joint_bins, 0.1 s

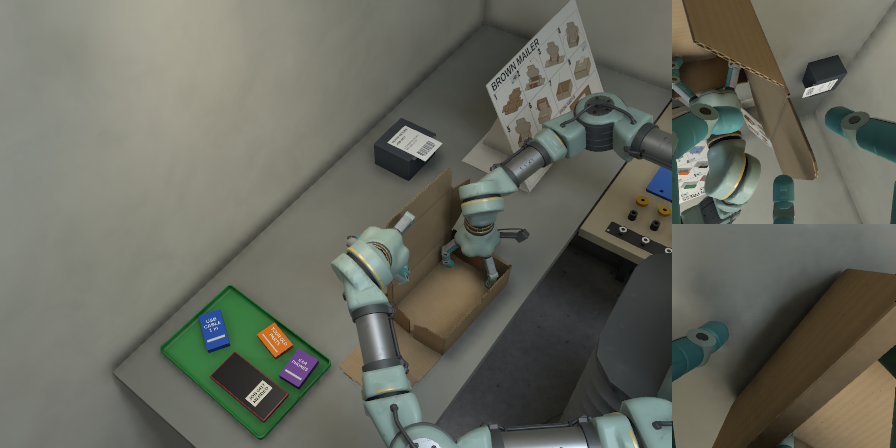R joints 83 20 -100 89 -128 98 132, 510 -87 20, 0 -8 -100, 1 100 -8, 91, tips 0 -54 147, 47 26 147, -46 26 147. L joints 82 44 -68 90 -93 72 44, 595 111 259, 24 -73 -64, 93 36 -5, 67, tips 0 42 144, 36 -21 144, -36 -21 144. Torso joints 345. Base. Camera 189 717 1208, 42 -47 -77, -80 -59 -8

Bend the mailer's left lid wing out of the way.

128 128 128 128 128 128 128 171 128 128 128 128 128 128 128 128 128 127 125 127 121 132 135 105 118 128 128 128 128 128 128 128 128 128 128 128 128 128
